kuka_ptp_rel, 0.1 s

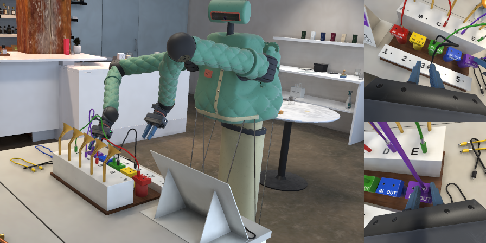R joints 59 69 -93 121 -157 38 -118, 689 -324 115, 65 25 -72, 35 -94 -1, 26. L joints 103 2 -128 130 -131 87 -32, 531 -79 216, 65 12 -75, 18 -98 0, 23. Torso joints 790. Base. Camera 1687 1411 780, -66 -71 -25, -74 67 6

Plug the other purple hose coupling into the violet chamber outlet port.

R: PTP_REL {A1 0.25, A2 0.38, A3 0.06, A4 0.48, A5 0.40, A6 0.18, A7 -0.25}
R: GRIP(25.9)
